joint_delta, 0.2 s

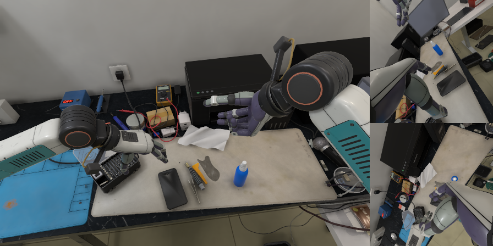R joints 83 83 -47 111 107 -81 132, 497 -310 342, 40 85 -34, 21 -45 -87, 69, tips 15 6 122, 24 89 123, 6 89 123, -8 31 79, -18 32 70. L joints 88 21 -76 101 83 -65 2, 487 -112 171, 0 -1 -100, -22 97 -1, 93, tips 15 10 122, 24 -104 119, 7 -105 123, -9 -32 78, -18 -32 70. Torso joints 296. Camera 155 -217 687, 68 -3 -74, -11 -99 -5

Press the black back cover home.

R500500500500500500500501t500500500i500500500m500500500r500499499l500500501 L499500499501498501502500t500500500i500500500m500500500r500500499l501500500
